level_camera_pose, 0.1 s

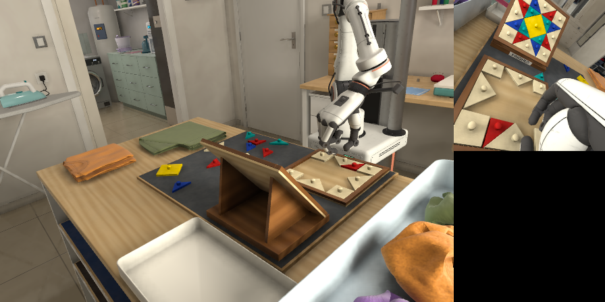R 319 457 949, 1 100 0, -93 1 -37, 11, tips 25 43 155, 25 90 157, 9 62 105, -14 58 93, -31 55 84. Base. Camera 510, -4 40 92, 99 10 0
R580614487501600500407501463011t500500500i500500500m500500500r500500500l500500500 B500500500

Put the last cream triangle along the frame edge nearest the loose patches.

R571613492501600500411500454011i500499500
